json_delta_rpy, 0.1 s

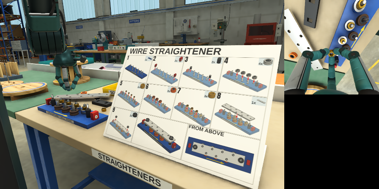R 73 430 99, 0 0 -100, -91 -42 0, 14, tips 0 -16 152, 13 7 152, -14 8 152. Base. Camera 134 -462 295, 28 92 -28, 95 -30 -5

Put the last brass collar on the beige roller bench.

{"arm": {"position": {"x": 12.2, "y": 9.1, "z": -8.4}, "rotation": {"roll": -0.1, "pitch": -0.1, "yaw": -2.6}, "grip": 0.00, "thumb": {"thumb_x": 0.0, "thumb_y": 2.2, "thumb_z": -0.3}, "index": {"index_x": -1.0, "index_y": -1.0, "index_z": 0.0}, "middle": {"middle_x": 1.0, "middle_y": 0.0, "middle_z": 0.0}}}
